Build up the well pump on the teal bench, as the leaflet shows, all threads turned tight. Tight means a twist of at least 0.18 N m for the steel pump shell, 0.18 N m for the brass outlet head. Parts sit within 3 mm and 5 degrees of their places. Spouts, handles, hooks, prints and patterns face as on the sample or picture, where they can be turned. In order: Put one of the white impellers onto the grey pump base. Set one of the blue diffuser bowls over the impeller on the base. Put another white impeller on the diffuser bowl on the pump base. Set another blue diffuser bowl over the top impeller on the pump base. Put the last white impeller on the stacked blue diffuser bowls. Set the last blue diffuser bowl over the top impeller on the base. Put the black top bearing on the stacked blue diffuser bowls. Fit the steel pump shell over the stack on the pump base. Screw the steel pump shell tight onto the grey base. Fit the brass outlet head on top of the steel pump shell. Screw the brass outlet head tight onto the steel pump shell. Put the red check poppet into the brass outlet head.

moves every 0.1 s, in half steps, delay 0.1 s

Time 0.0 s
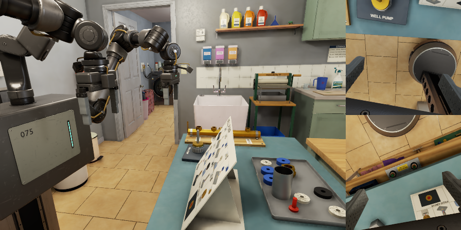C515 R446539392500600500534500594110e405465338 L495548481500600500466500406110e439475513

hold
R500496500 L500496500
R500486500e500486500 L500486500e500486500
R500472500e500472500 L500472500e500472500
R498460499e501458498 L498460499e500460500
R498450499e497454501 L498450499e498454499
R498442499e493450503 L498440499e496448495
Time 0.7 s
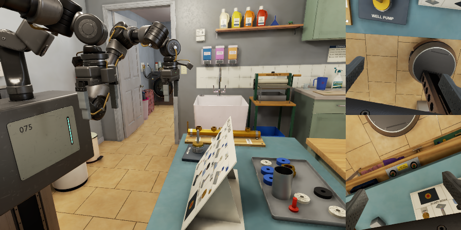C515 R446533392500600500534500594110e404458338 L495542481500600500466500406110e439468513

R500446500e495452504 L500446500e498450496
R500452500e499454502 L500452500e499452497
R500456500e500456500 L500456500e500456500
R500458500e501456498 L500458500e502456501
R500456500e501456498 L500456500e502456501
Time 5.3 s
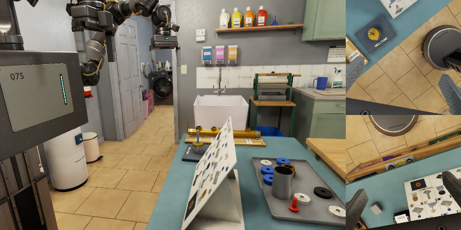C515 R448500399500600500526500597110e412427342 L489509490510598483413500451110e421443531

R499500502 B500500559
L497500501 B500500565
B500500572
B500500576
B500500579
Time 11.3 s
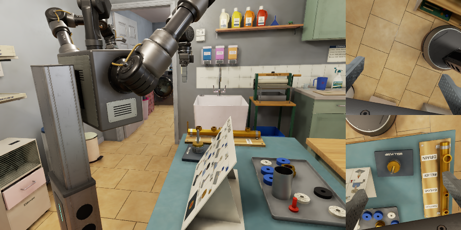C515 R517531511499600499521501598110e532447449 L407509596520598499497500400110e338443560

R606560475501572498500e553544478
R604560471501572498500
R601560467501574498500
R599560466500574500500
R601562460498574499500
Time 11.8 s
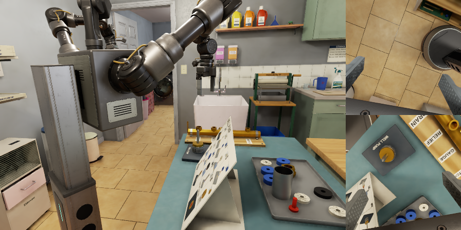C515 R543546504499600500574500567110e546459443 L407509596520598499497500400110e338443560

R600562457498572499500
R598562453501570498500
R594560451501568498500
R595560447499568497500
R594560444498568499500
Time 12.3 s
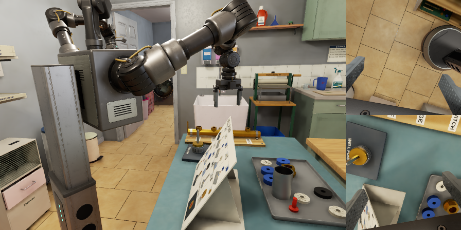C515 R567561493499600500599501512110e556473435 L407509596520598499497500400110e338443560

R592560443500564500500
R590560442501562498500e528562465
R590562439501558498500
R587562440500554500500
R583560443498546499500
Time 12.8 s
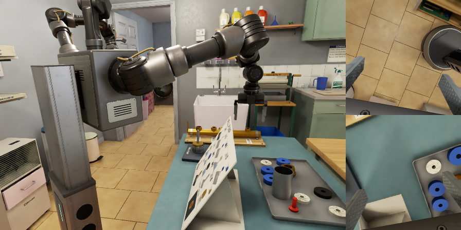C515 R590576479499600500592501460110e562488427 L407509596520598499497500400110e338443560

R571554451499534497500e514554492
R551542465499520497500e510546494
R531530479501508498500
R512514491
R504504498
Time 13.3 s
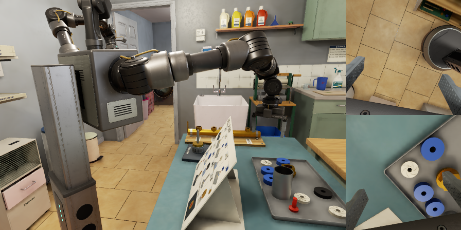C515 R603587469500600500581500441110e564497426 L407509596520598499497500400110e338443560

hold
hold
hold
R499510497
R497522493500500500462
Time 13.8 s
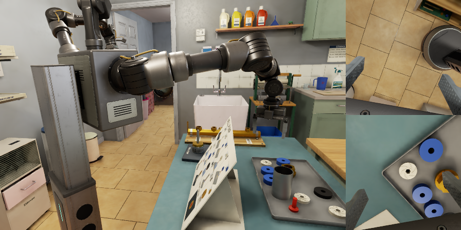C515 R603588469500600500581500442110e564497426 L407509596520598499497500400110e338443560

R495546485
R491566480500502500460
R491578476500502500461
R491576476
R493558484
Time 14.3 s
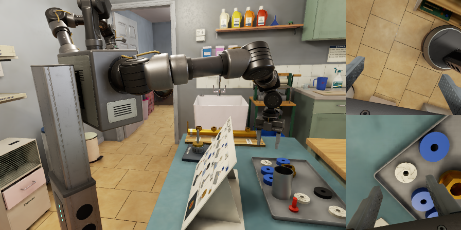C515 R602603465500600500581500441054e565506423 L407509596520598499497500400110e338443560

R494536490
R498516496
hold
R500500500
hold
hold
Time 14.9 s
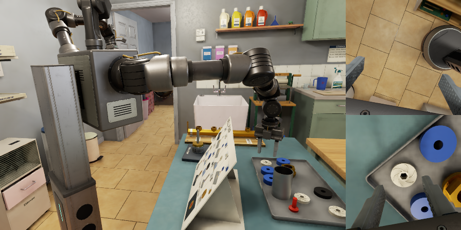C515 R601608463500600500581500441054e565509422 L407509596520598499497500400110e338443560

hold
R500510500
R500524500
R499542497
R499552497
R501548498
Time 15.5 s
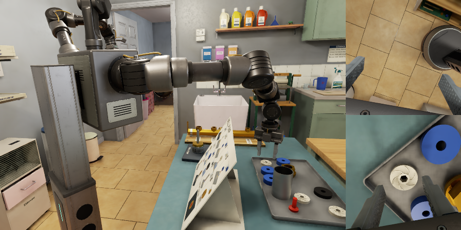C515 R601613463500600500581500441054e565513424 L407509596520598499497500400110e338443560

R500536500
R500518500
hold
hold
hold
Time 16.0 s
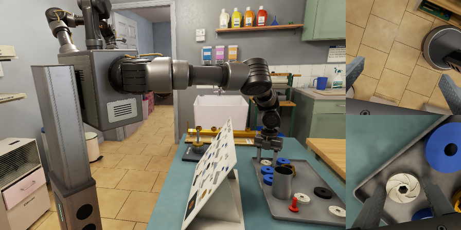C515 R601620463500600500581500441054e565517425 L407509596520598499497500400110e338443560

hold
R500500500500500500486
hold
hold
hold
hold
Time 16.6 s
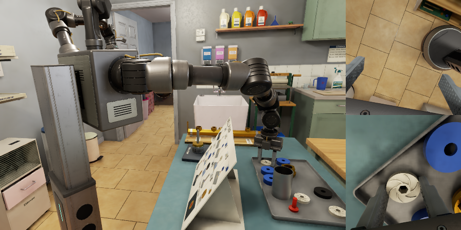C515 R601620463500600500581500441045e565517425 L407509596520598499497500400110e338443560

hold
R500500500500500500493
R500500500500500500504
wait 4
R500488500
R500472500
R499442502
R496418502
R488400504
R480392507
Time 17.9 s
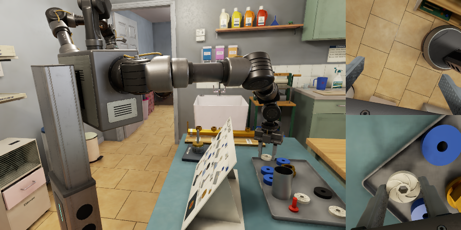C515 R601607464500600500581500441045e565507421 L407509596520598499497500400110e338443560

R468390514500498500500
R455394520500492500500
R437408528499486502500
R422420533499482502500
R410440537499480502500
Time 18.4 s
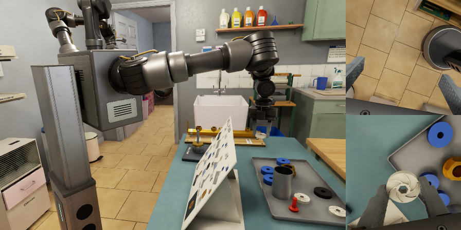C515 R590583468501600500584500446045e564493416 L407509596520598499497500400110e338443560

R403456542499478502500e490456513
R396474545499478502500e489454531
R392486548499476502500e490464536
R390496548499476502500e493482543
R390500548499476502500e494488550
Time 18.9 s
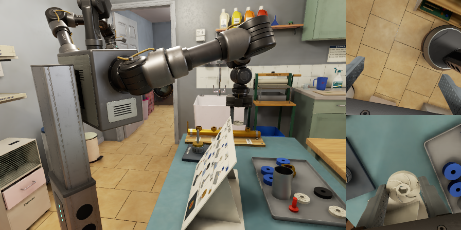C515 R566574478501600500593499463045e561485422 L407509596520598499497500400110e338443560

R392502548501476503500e490488559
R392506548502478501500
R393510546500480500500
R393516546500482500500
R406528540499486502500
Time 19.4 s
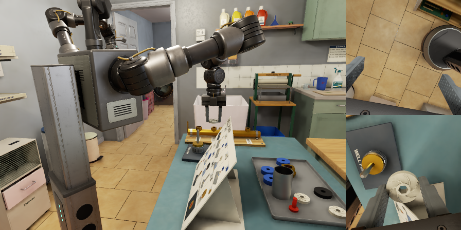C515 R539576490501600500598499481045e558483440 L407509596520598499497500400110e338443560

R428538531501492503500
R459542518
R485534505
R498520499
R501508498
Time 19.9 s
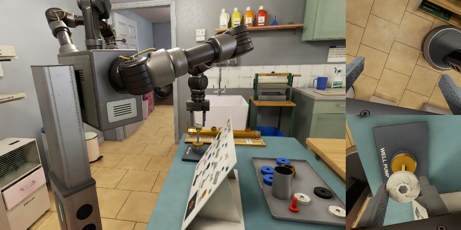C515 R527584495500600500599500486045e557489449 L407509596520598499497500400110e338443560

hold
hold
hold
hold
hold
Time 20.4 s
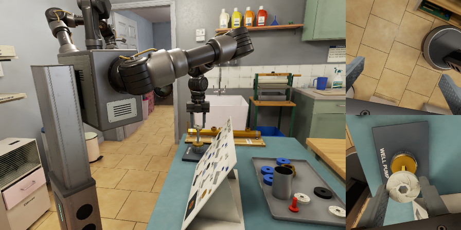C515 R527584495500600500599500486045e557489449 L407509596520598499497500400110e338443560

R501508498
R501518498
R499526497
R500532500
R500546500e502530513
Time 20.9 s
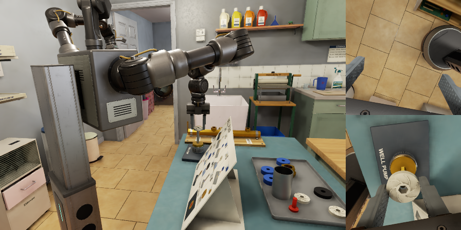C515 R527588495500600500599500486045e558492450 L407509596520598499497500400110e338443560

R502562501501500498500e502540515
R502566501e503546514
R502562501e504546509
R500546500e500534507
R500532500
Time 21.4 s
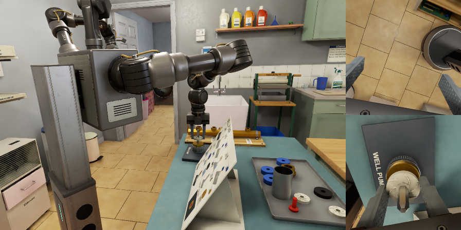C515 R527602495500600500599500486045e558503453 L407509596520598499497500400110e338443560

R501514498
hold
R500500500
hold
hold
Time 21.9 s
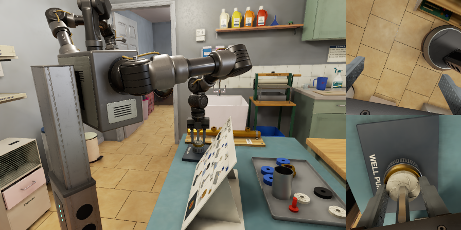C515 R527605495500600500599500486045e558504453 L407509596520598499497500400110e339443560

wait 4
R500500500500500500513
hold
hold
hold
R500496500
R500484500
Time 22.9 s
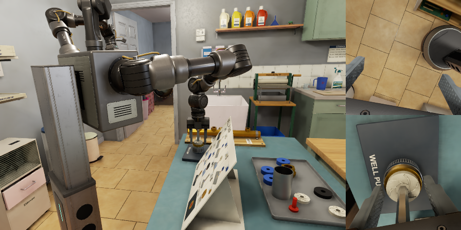C515 R527605495500600500599500486058e558504453 L407509596520598499497500400110e339443560

R500462500
R500432500
R508410495
R525398489
R552414480
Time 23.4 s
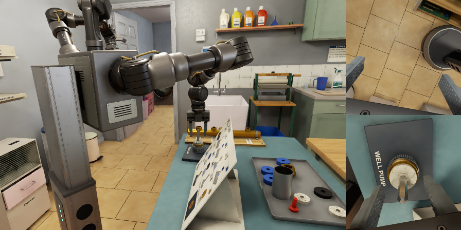C515 R528591495501600500599500486058e558492448 L407509596520598499497500400110e339443560

R583444470499502502500e511460427
R606478463e516484423
R615496459
R616502458500502500503
R615502459
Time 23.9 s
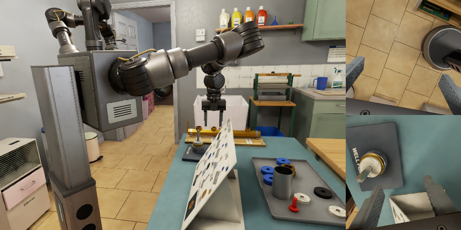C515 R550581487499600500599501485058e561488430 L407509596520598499497500400110e339443560

R615500459
R613500458499502497500
R614500456e503504476
R615502459500502500500e501502487
R615502459500502500500
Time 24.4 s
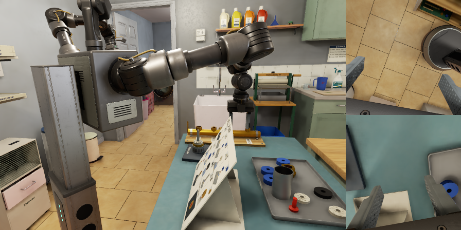C515 R578581477500600500599500483061e563490422 L407509596520598499497500400110e339443560

R612508460
R612516460499502497500
R610528463e507544532
R605542465e506558548
R591566468500502500500e505578559
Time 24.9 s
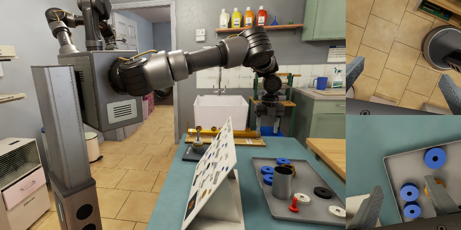C515 R606585467499600500598501482061e564498428 L407509596520598499497500400110e339443560

R575582475e499596572
R549594485e493602566
R525590494e488592551
R508570498e491564530
R503544499e492538514
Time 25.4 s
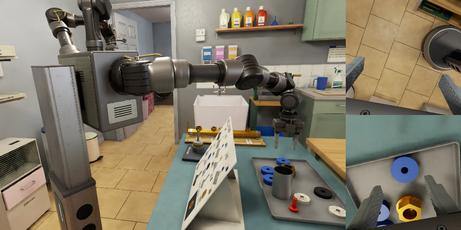C515 R620605462499600500598501481061e562519442 L407509596520598499497500400110e339443560

Re497514505
hold
R499500502
hold
hold
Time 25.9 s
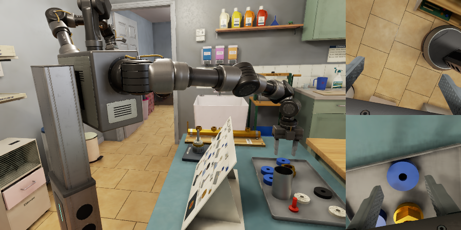C515 R620608462499600500598501481061e562521442 L407509596520598499497500400110e339443560

hold
R500510500
R500524500
R499540502499500497500
R501546503
R499544502
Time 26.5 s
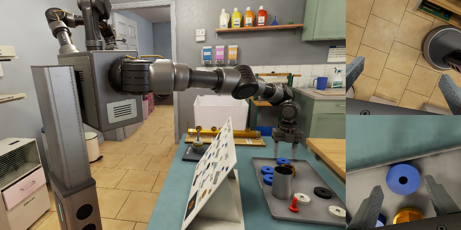C515 R620614462500600500598500481061e561526443 L407509596520598499497500400110e339443560

R500532500
R500518500
hold
hold
hold
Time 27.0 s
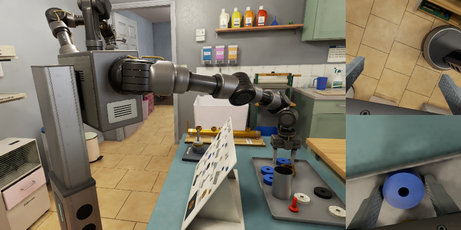C515 R620619462501600500598499481061e560530445 L407509596520598499497500400110e339443560

R500500500500500500488
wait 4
R500500500500500500494
hold
hold
R500486500
R500470500e506478494
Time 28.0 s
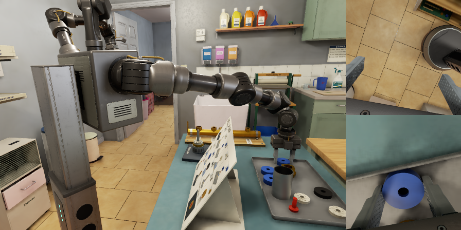C515 R620619462501600500598499481054e560529445 L407509596520598499497500400110e339443560

R500438500
R496416500
R486392503
R474386505501500503500
R461386511
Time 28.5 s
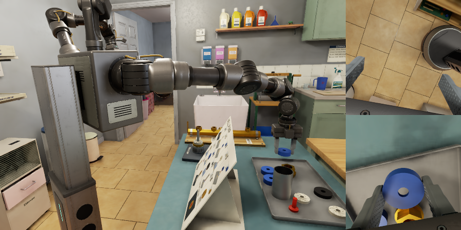C515 R619601463501600500598499481054e564511436 L407509596520598499497500400110e339443560

R446394517
R429408525e498422441
R413422529500498500500e496430449
R398444535e491434457
R390462537e492456470
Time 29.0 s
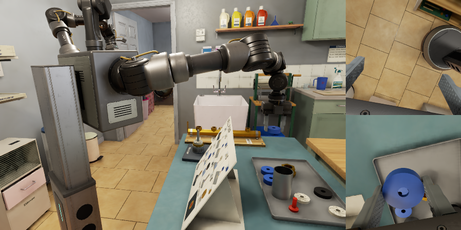C515 R603578468501600500598499482054e563493422 L407509596520598499497500400110e339443560

R383480540e492464486
R385492541500500504500e492470498
R382500541e494478510
R380502540e496488519
R380502540501500503500
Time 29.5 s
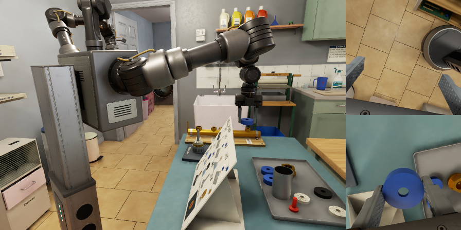C515 R575574478501600500598499482054e562486421 L407509596520598499497500400110e339443560

R382502541
R382504541501498503500
R382506541
R383510540e487494569
R385516541
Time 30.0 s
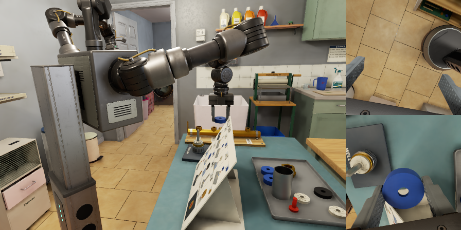C515 R546574488500600501599500483054e560485433 L407509596520598499497500400110e339443560

R397528536
R415538529
R450542517
R480536507
R498522499
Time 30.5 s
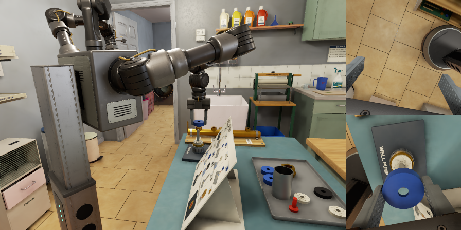C515 R526582495500600500599500483054e558490448 L407509596520598499497500400110e339443560

hold
hold
hold
hold
hold
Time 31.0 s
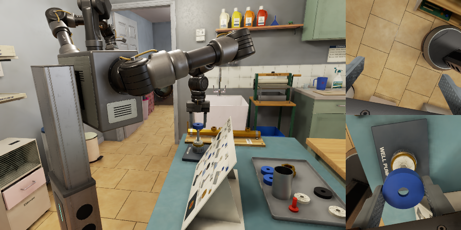C515 R526584495500600501599501483054e558490448 L407509596520598499497500400110e339443560

hold
R502510501498500499500
R502520504498500496500
R502528504
R501532503
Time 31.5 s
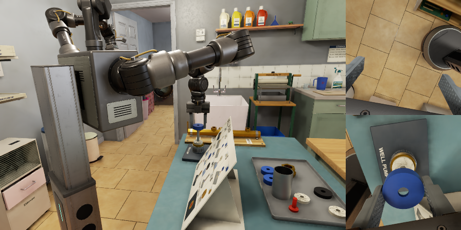C515 R527586495501600499599499483054e557493450 L407509596520598499497500400110e339443560

R500544500
R499558497e502538513
R501566498
R500564500
R500550500
